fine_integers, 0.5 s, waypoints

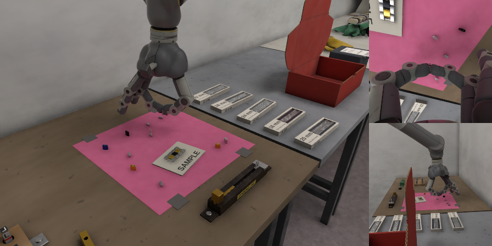R 731 82 47, 5 1 -100, 98 21 6, 0, tips 0 -13 158, 30 99 175, 0 8 160, -30 101 174. Base. Camera 316 577 379, 50 -71 -49, -82 -58 0
73083,8172,4733,19471,24224,700,0,0,-1300,15764,3034,9863,17501,0,838,15962,-3034,10117,17368,0,0,0

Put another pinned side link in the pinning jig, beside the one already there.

67142,9425,5580,20448,23395,689,59,0,-969,15514,3034,9741,17562,0,166,15624,-3034,9612,17603,-1,0,2
